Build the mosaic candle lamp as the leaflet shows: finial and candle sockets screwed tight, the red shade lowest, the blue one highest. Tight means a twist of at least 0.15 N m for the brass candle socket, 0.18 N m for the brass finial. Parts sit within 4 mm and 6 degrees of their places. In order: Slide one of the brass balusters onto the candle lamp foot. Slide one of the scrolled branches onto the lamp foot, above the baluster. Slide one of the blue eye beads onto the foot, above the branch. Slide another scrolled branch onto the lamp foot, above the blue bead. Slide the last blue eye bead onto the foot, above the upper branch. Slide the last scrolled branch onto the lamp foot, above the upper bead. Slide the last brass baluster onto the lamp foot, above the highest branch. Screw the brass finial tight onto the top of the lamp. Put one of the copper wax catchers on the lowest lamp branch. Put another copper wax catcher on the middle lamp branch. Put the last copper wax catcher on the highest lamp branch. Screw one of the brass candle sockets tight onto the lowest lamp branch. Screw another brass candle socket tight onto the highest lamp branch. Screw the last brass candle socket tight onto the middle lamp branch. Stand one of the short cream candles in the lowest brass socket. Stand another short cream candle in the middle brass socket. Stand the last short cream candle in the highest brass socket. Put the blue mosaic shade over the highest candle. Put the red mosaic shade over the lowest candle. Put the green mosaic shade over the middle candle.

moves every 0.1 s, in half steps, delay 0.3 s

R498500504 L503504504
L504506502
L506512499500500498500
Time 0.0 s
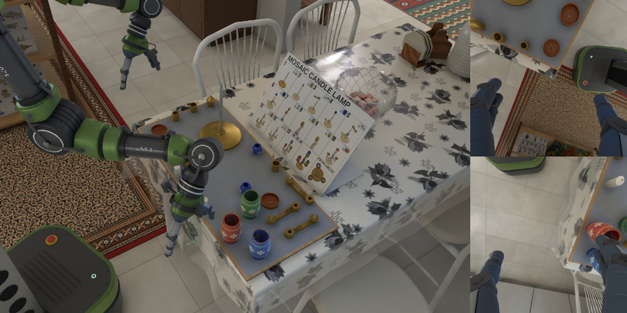C546 R481735410500600500560500580126t500425646i512574647m488574647e405674441 L428723557500600500440500420126t500575645i512426647m488426647e367630544

L511520489503500494500
L515528480504500488500
L514532472506500487500
L510528469504500484500
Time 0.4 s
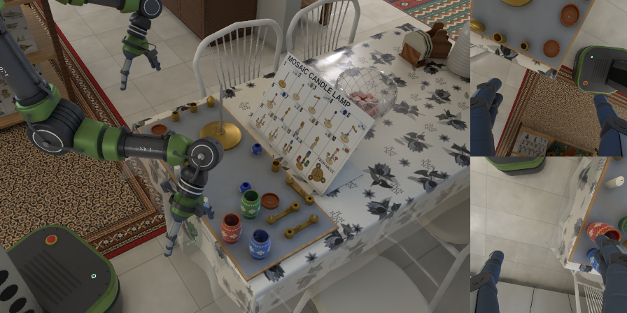C546 R480735410500600500560500580126t500425646i512574647m488574647e405674441 L429724556501600501440501420126t500575645i512426647m488426647e367630544

L506522472504500486500
L502514484
hold
hold
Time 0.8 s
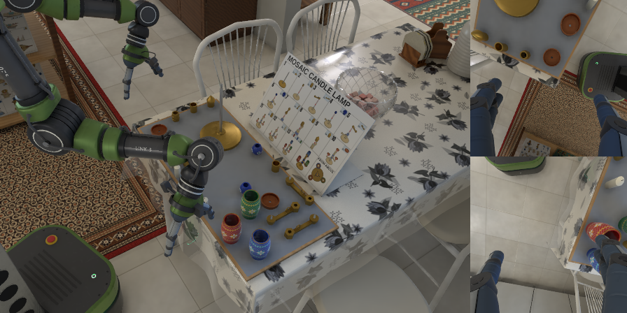C546 R480735410500600500560500580126t500425646i512574647m488574647e405674441 L431728551509600504440508420126t500575645i512426647m488426647e361641539

R501502504
hold
hold
L500504502
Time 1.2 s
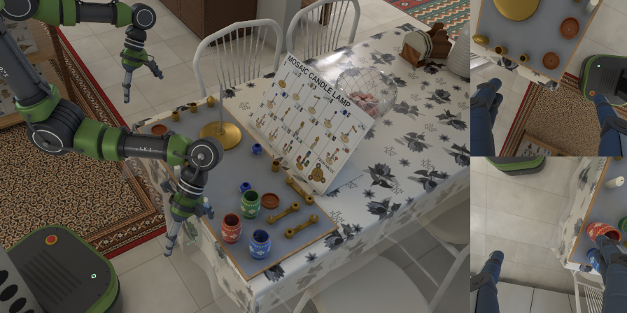C546 R480735410500600500560500580126t500425646i512574647m488574647e405674441 L431729549511599504440510420126t500575645i512426647m488426647e358646536

hold
L499506504
L501508506
hold
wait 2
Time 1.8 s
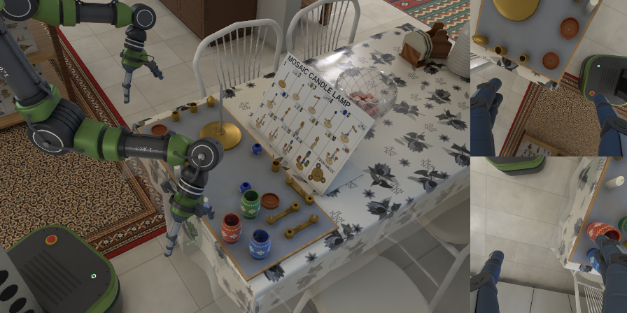C546 R481735410500600500560500580126t500425646i512574647m488574647e405674441 L431730549511599504440510420126t500575645i512426647m488426647e358646536

hold
R495498524498494498500t500508500i500492500m500492500 L502496518500488500500t500491500i500509500m500509500
R492494545499488496500t500512500i500488500m500488500 L506486535500472502500t500488500i500512500m500512500
R486490577497480494500t500511500i500489500m500489500 L511476554498454504500t500488500i500511500m500511500
R483488599495474493500t500510499i500490499m500490499 L514472564498440504500t500489499i500511499m500511499
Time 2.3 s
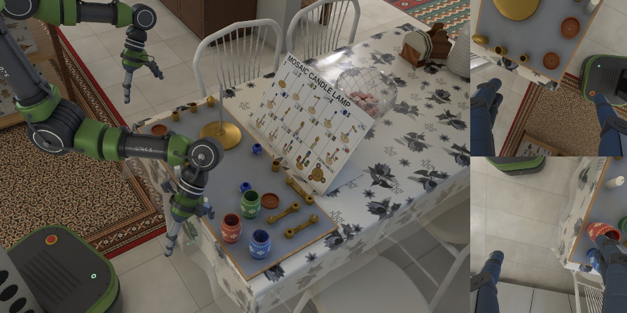C546 R481735410500600500560500580126t500425646i512574647m488574647e405674441 L431730549511599504440510420126t500575645i512426647m488426647e358645536

R479486614495470491500t500511500i500489500m500489500 L513470568496430503500t500489500i500511500m500511500
R478484622495466491500t500511500i500489500m500489500 L513470568496424503500t500489500i500511500m500511500
R476484624497462490500t500512500i500488500m500488500 L514470566496422503500t500488500i500512500m500512500
R476484626497460492500t500511500i500489500m500489500 L514470564494422503500t500488500i500512500m500512500
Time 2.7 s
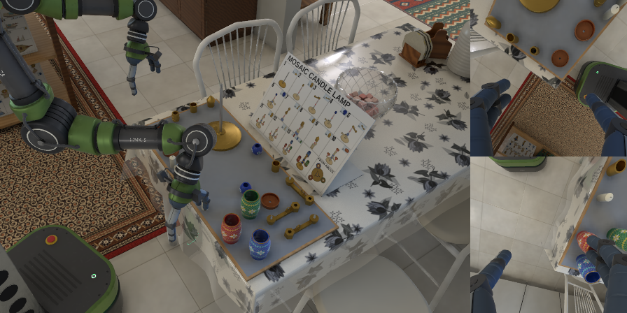C546 R479733421503600499552499586106t500438646i512561647m488561647e398675444 L433726557508599506461509409105t500562646i512439647m488439647e359643541

R474486626497460492500t500511500i500489500m500489500 L516470565494420501500t500489500i500512500m500512500
R476484626497458492500t500511500i500488500m500488500 L516472565494420501500t500488500i500512500m500512500
R476484626499456490500t500512500i500488500m500488500 L516472567494422499500t500488500i500512500m500512500
R476484626500454488500t500512500i500488500m500488500 L513470568494422499500t500488500i500512500m500512500
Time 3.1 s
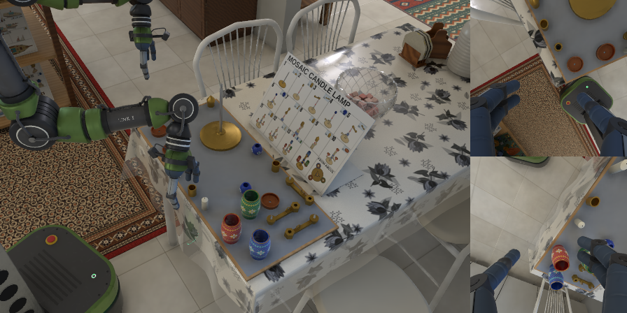C546 R475730442510599497531500595079t500451646i512547647m488547647e389676447 L434720568503600506507506400077t500548646i512453647m488453647e357641547

R476486626502454488500t500505500i500497500m500497500 L513470570494426499500t500488500i500512500m500512500
R476484626502452486500t500509498i500493499m500493499 L513472568494432499500t500488500i500512500m500512500
R476486626504452488500t500504500i500496500m500496500 L514474560496446498500t500488500i500512500m500512500
R476486626504450488500t500509498i500493499m500493499 L512482548498460498500t500495499i500504499m500504499
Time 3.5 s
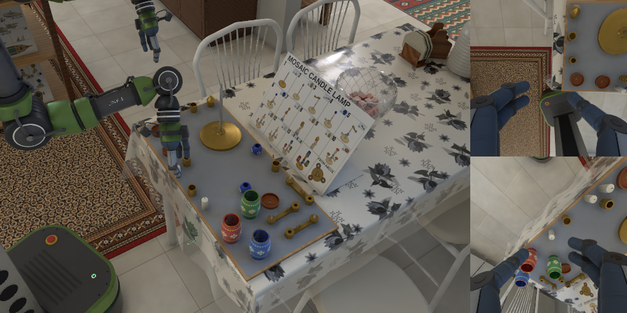C546 R470727464517599498505501600052t500465646i512534647m488534647e384677447 L437714579500600503553502415050t500534646i512467647m488467647e355641551

R478486624506450489500t500519494i500484496m500484496 L508490531500476500500t500486495i500511497m500511497
R478484624506450487500t500505499i500496499m500496499 L504498517500490500500t500497499i500502499m500502499
R478484624508452487500t500495502i500502501m500502501 Lt500487496i500510498m500510498
R476484626507454489500 Lt500504503i500499502m500499502
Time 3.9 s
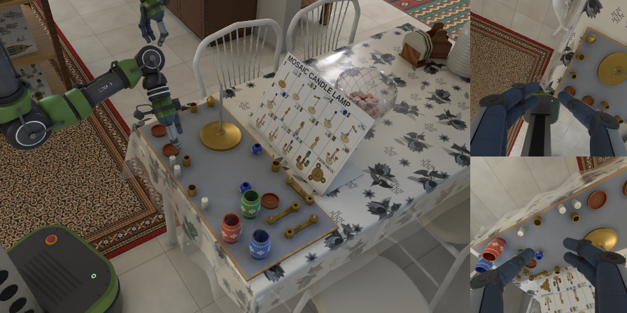C546 R466724486524597505476501597039t500472645i512528647m488528647e383677447 L439708589500600500580500439025t500521646i512479647m488479647e354639555

R478486626509454491500 Lt500495499i500504499m500504499
R478486626509454491500 Lt500507503i500497502m500497502
R478488624509456491500
R478486624509458491500
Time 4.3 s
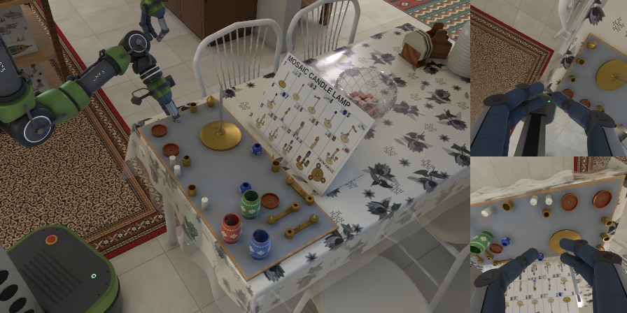C546 R462720508528594516449501586033t500475645i512525646m488525646e384677449 L439707591500600500582500443009t500512643i512486645m488486645e354639555

R478486624509460493500
R478486624509462493500 Li500499500m500499500
R479486616509466495500
R480488606508470497500
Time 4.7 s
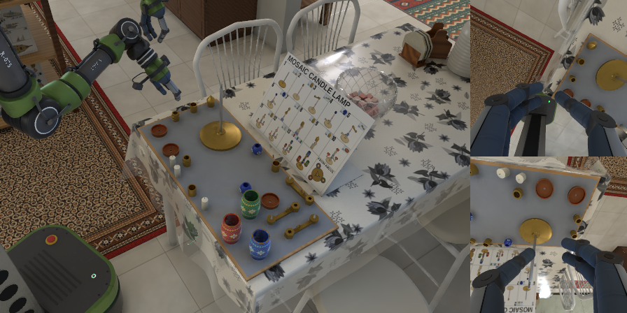C546 R457717530528592528428501569037t500472646i512526647m488526647e386676455 L439708591500600500582500443017t500518645i512484647m488484647e354639555

R485490585506478497500
R490494565504484499500
R495500538
R498502518
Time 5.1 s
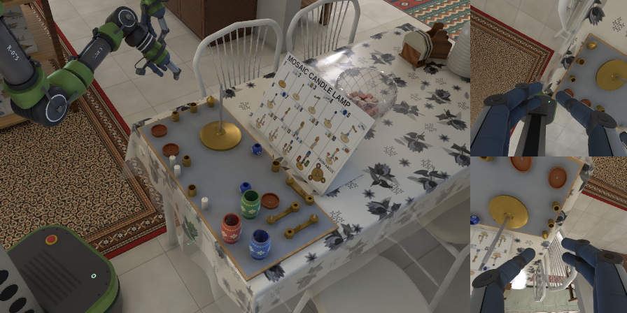C546 R453714550523589538414500552037t500472646i512526647m488526647e389675464 L439708591500600500582500443019t500519646i512483647m488483647e354639555

hold
hold
hold
hold
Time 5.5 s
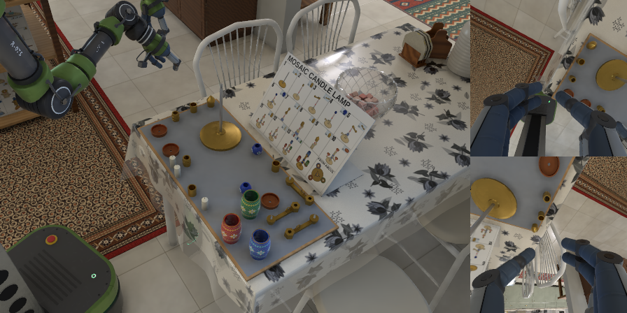C546 R452713558521589541411500546037t500472646i512526647m488526647e390673468 L439708591500600500582500443019t500519646i512483647m488483647e354639555

R499506506 L503506506
R499508508 L503506508
hold
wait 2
R501502504
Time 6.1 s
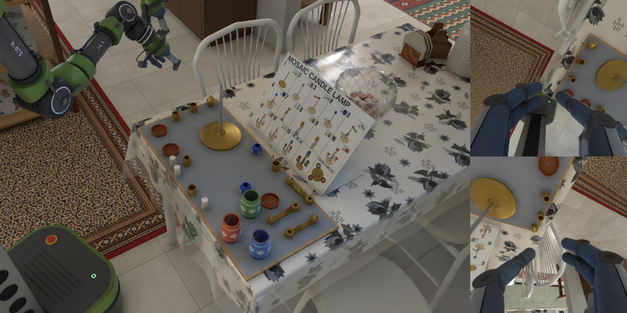C546 R452713559521588542411500546037t500472646i512526647m488526647e390673468 L439708591500600500582500443019t500519646i512483647m488483647e354639555

hold
Re496512481 Le502516484
Re496518483 L503504504e500524484
Re496524483 Le500532484
R499502504e498528484 L501502504e498536484
Re498530486 Le498540484
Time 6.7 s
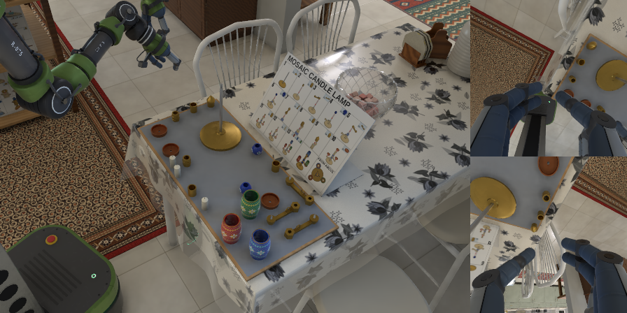C546 R452713559521588542411500546037t500472646i512526647m488526647e390674468 L439708591500600500582500443019t500519646i512483647m488483647e354639555

Re498536486 Le500544484
Re500540488 Le500548484
Re499544490 Le502550486
Re501546492 Le502552486
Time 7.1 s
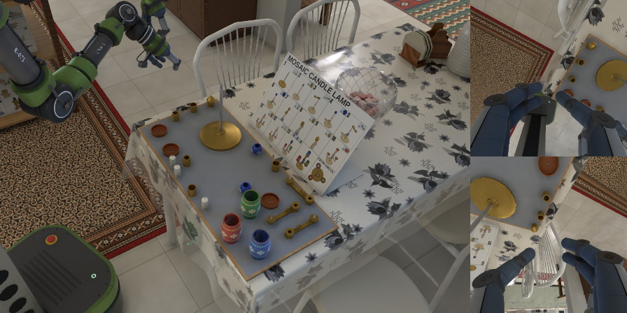C546 R452713559521588542411500546037t500472646i512526647m488526647e390677469 L439707591500600500582500443019t500519646i512483647m488483647e353644555

Re501548492 Le504552486
Re503550494 Le506552489
Re502550496 Le507552489
Re504550499 L501502504e507550489
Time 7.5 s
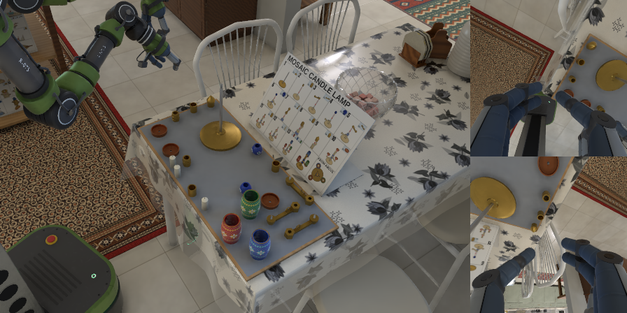C546 R452713559521588542411500546037t500472646i512526647m488526647e391684470 L439708591500600500582500443019t500519646i512483647m488483647e353651555

Re504550499 Le509548491
Re504550501 Le509546491
Re506550501 Le509546491
Re506548503 Le511546491
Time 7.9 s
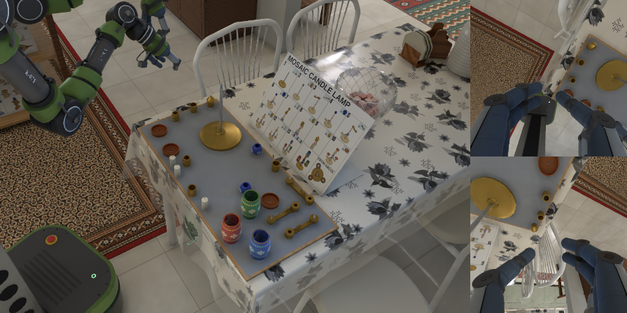C546 R452713559521588542411500546037t500472646i512526647m488526647e392692472 L439707591500600500582500443019t500519646i512483647m488483647e353660555

Re508548503 Le511544491
Re507548505 Le513542494
Re509548505 L501504504e513540494
Re509546507 Le513540494
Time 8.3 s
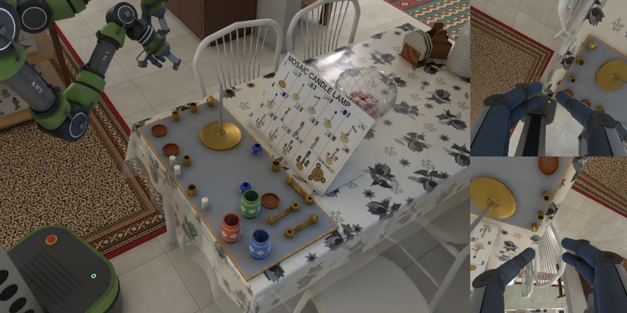C546 R452713559521588542411500546037t500472646i512526647m488526647e393700475 L439708591500600500582500443019t500519646i512483647m488483647e354668555

Re509546507 Le515538494
Re511546509 Le515538494
Re509542507 Le515534494
R499504504e508534503 Le513528494
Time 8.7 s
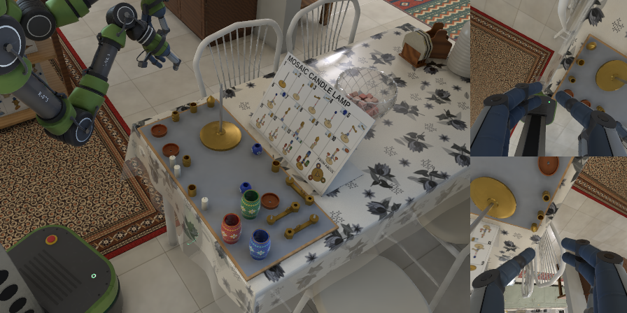C546 R452713559521588542411500546037t500472646i512526647m488526647e394707478 L439708591500600500582500443019t500519646i512483647m488483647e355674556

Re508528501 L499506504e511522491
Le511518491
R499506504
hold
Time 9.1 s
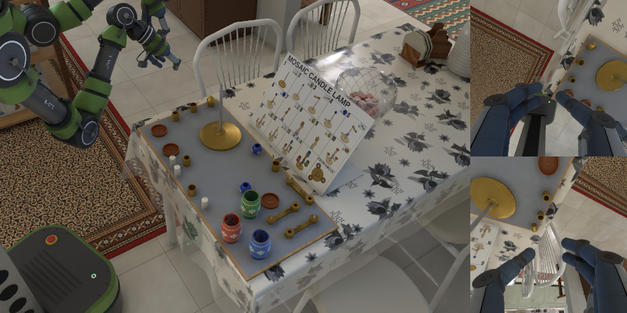C546 R452713559521588542411500546037t500472646i512526647m488526647e396714482 L439708591500600500582500443019t500519646i512483647m488483647e356680557

hold
hold
R499524504
R499546504
R501576504
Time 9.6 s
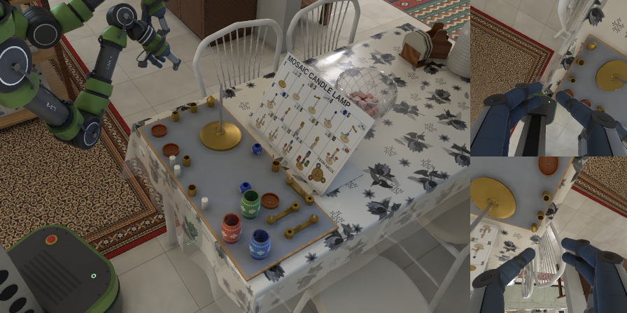C546 R452713559521588542411500546037t500472646i512526647m488526647e396716483 L439708591500600500582500443019t500519646i512483647m488483647e357682558

R502596502
R502612502
R500622502
R500626502
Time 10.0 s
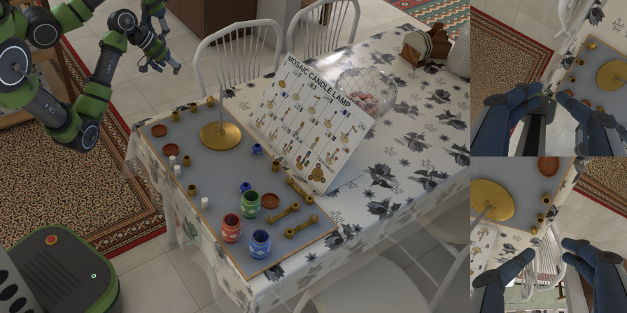C546 R452720559521588542411500546037t500472646i512526647m488526647e395718481 L439708591500600500582500443019t500519646i512483647m488483647e357682558

R500626502
R500618502
R500608502
R500586502
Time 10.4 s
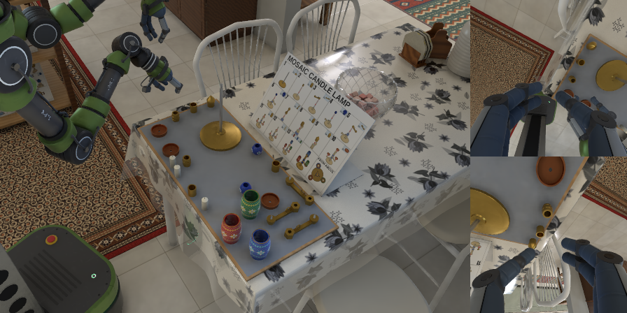C546 R452740559521589541411500546037t500472646i512526647m488526647e392721473 L439708591500600500582500443019t500519646i512483647m488483647e357682558

R500566502500500498500
R500538502
hold
hold
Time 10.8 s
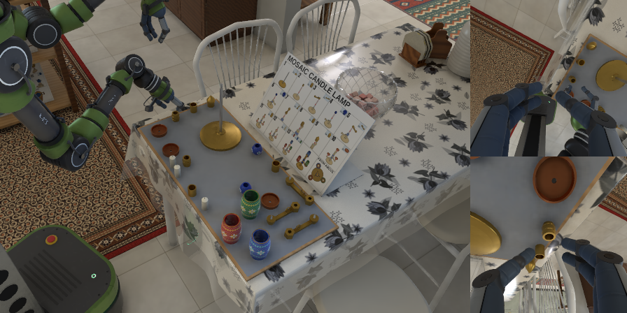C546 R452759559521589541411500546037t500472646i512526647m488526647e390722468 L439708591500600500582500443019t500519646i512483647m488483647e357682558

R499504504
hold
R499506504
R501514508
R502526514500500502500
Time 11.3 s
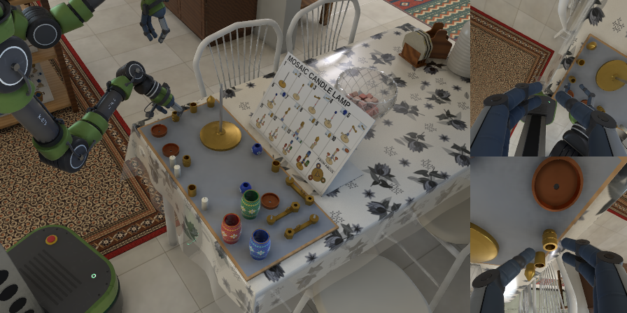C546 R452763559522588542411500546037t500472646i512526647m488526647e390723468 L439708591500600500582500443019t500519646i512483647m488483647e357682558

R505536521
R509540521
R510538519
R506534515
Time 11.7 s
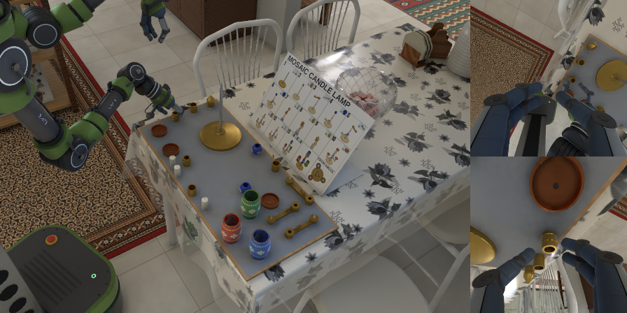C546 R452766560521588542411500546037t500472646i512526647m488526647e390722468 L439708591500600500582500443019t500519646i512483647m488483647e357682558

R502522512
hold
hold
hold
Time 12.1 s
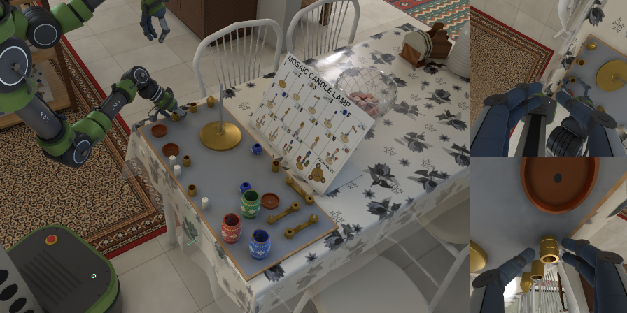C546 R454771563521588542411500546037t500472646i512526647m488526647e391721471 L439708591500600500582500443019t500519646i512483647m488483647e357682558

Rt500505500i500496500m500496500
R502504502i500495500m500495500
Rt500505500i500495500m500495500
Rt500505500i500495500m500495500
Rt500505500i500495500m500495500
Rt500505500i500495500m500495500
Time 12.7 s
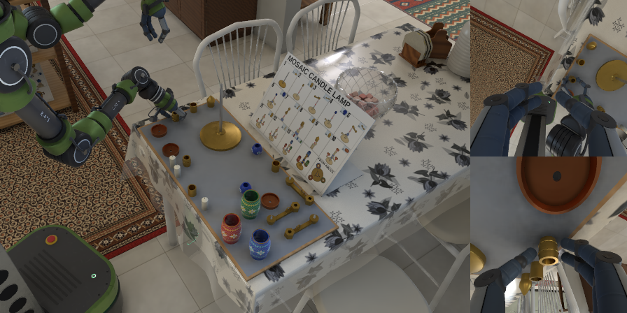C546 R454772563521588542411500546032t500475646i512524647m488524647e392721472 L439708591500600500582500443019t500519646i512483647m488483647e357682558

Rt500503500i500495500m500495500
Rt500500499i500499500m500498500
Rt500505498i500496499m500497499
R499502504t500510496i500493497m500494497
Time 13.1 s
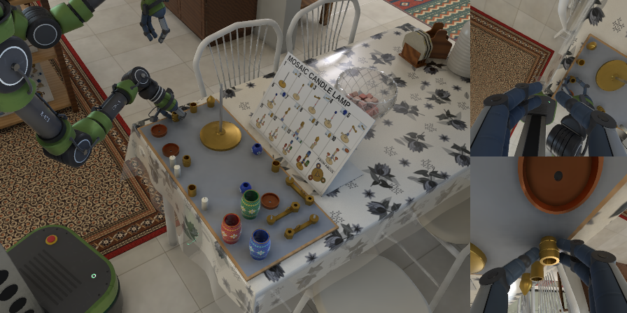C546 R454772563521588542411500546022t500480646i512519647m488519647e392721472 L439708591500600500582500443019t500519646i512483647m488483647e357682558

R499484504t500514495i500491496m500491496
R499462504i500491497m500492497
R502438502i500491497
R502422500500502500500i500490497
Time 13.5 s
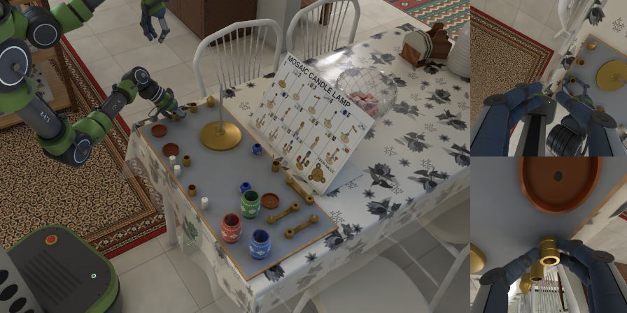C546 R454772563521588542411500546019t500481645i512518647m488517646e392721472 L439708591500600500582500443019t500519646i512483647m488483647e357682558

R506402499500504500500t500511497
R508386499500506500500
R512376500500506500500
R512372498500508500500
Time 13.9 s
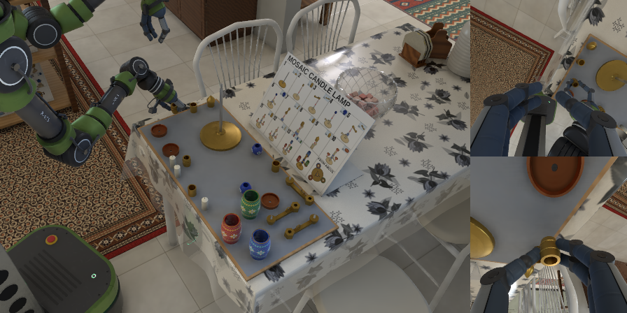C546 R454760563522588542411500546018t500482645i512518647m488517646e392721472 L439708591500600500582500443019t500519646i512483647m488483647e357682558

R515370496500508500500
R517370494498508500500
R530374490498508500500
R545384482498508500500
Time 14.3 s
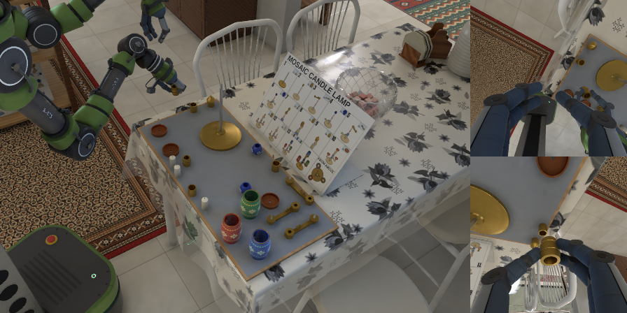C546 R456737562523588541413500550018t500482645i512518647m488517646e394720476 L439708591500600500582500443019t500519646i512483647m488483647e357682558

R569406469500508500500
R590430457500508500500
R607460449500508500500
R614480446500508500500
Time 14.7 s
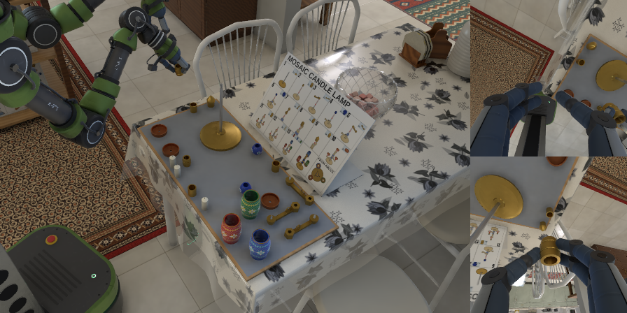C546 R462715559525588540416500554018t500482645i512518647m488517646e399715485 L439708591500600500582500443019t500519646i512483647m488483647e357682558

R612496448500506500500
R603500451500506500500
R584502460
R562502472498504500500
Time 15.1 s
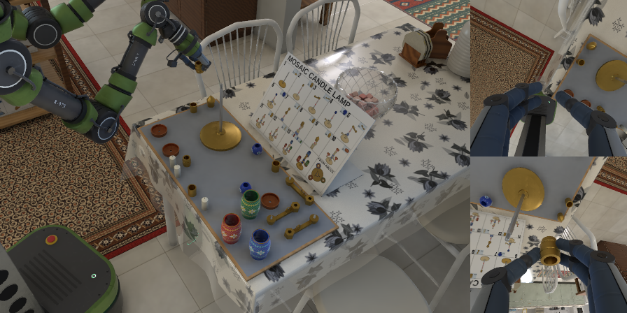C546 R481708550527588539418499558018t500482645i512518647m488517646e409711486 L439708591500600500582500443019t500519646i512483647m488483647e357682558

R534502484
R515504496
hold
hold
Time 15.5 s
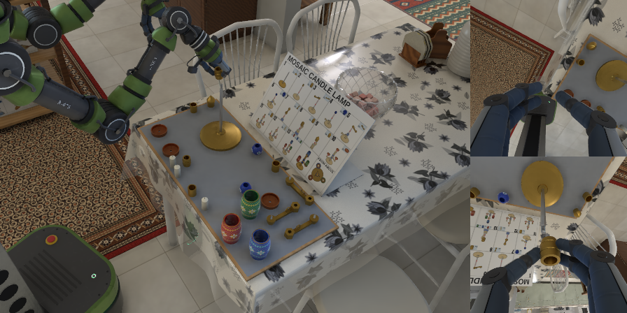C546 R495708542527588538420499560018t500482645i512518647m488517646e417709484 L439708591500600500582500443019t500519646i512483647m488483647e357682558

R499502504
hold
R501508504496500503500
R501516504493500507500
R501522504493500507500
R501524504495500505500
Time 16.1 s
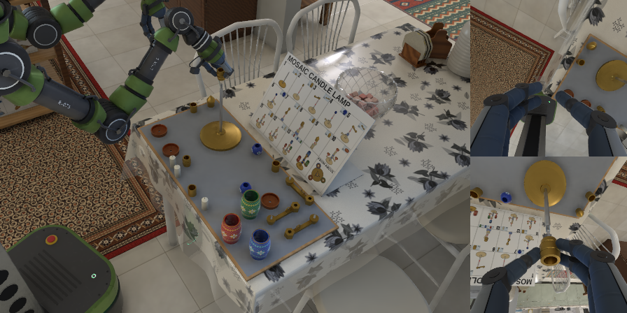C546 R496708542528588537420500560018t500482645i512518647m488517646e417709484 L439708591500600500582500443019t500519646i512483647m488483647e357682558

R501522504
R499522504
R500522502
R500526502
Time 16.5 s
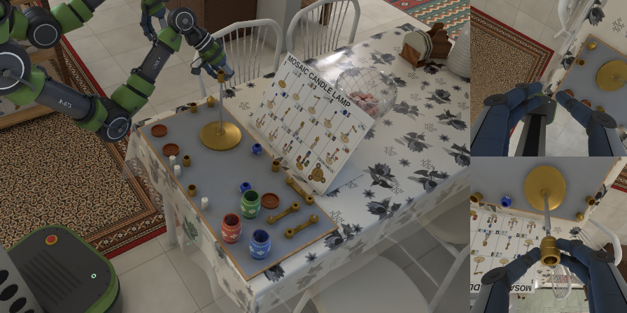C546 R497710542524591534420499560018t500482645i512518647m488517646e418708485 L439708591500600500582500443019t500519646i512483647m488483647e357682558

R499528504
R499532504
R499536504
R499540504
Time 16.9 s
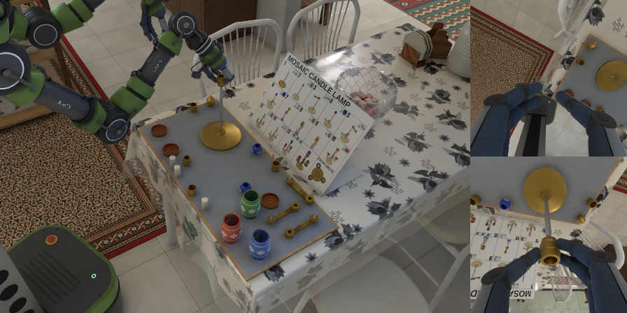C546 R497714542524591534420499560018t500482645i512518647m488517646e417709484 L439708591500600500582500443019t500519646i512483647m488483647e357682558

R501554504
R501570504
R500584502
R500590502
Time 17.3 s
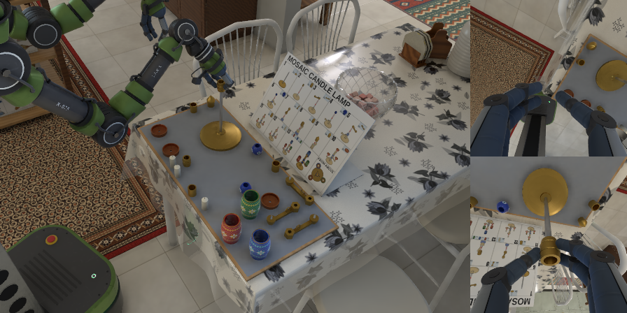C546 R497720542524591534420499560018t500482645i512518647m488517646e416711482 L439708591500600500582500443019t500519646i512483647m488483647e357682558

R500594502
R499594504
R499594504
R499594504
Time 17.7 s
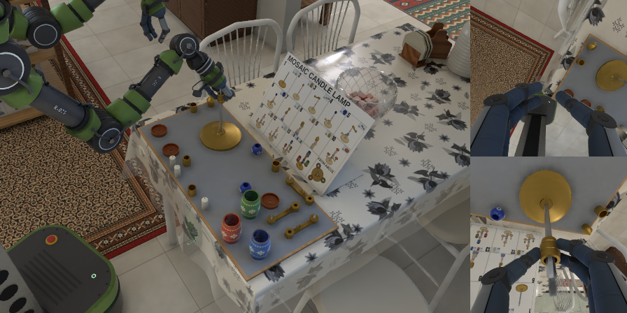C546 R497733542524591534420499560018t500482645i512518647m488517646e413713479 L439708591500600500582500443019t500519646i512483647m488483647e357682558

R499590504
R500584502
R500568502
R500550502
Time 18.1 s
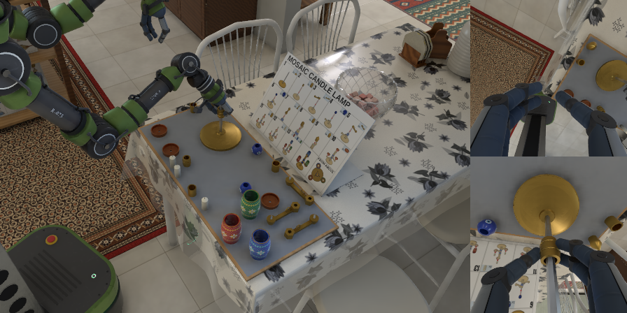C546 R497749542524591534420499560018t500482645i512518647m488517646e410715476 L439708591500600500582500443019t500519646i512483647m488483647e357682558

R499536504
R499526504
R499518504
hold
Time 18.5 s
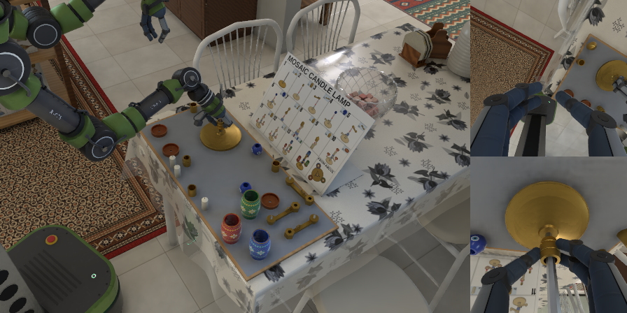C546 R497762542524591534420499560018t500482645i512518647m488517646e409716475 L439708591500600500582500443019t500519646i512483647m488483647e357682558

hold
hold
Rt500505498i500494498m500496499 L502512498500514500500
Rt500501500i500500501m500499500 L505520491500528500500
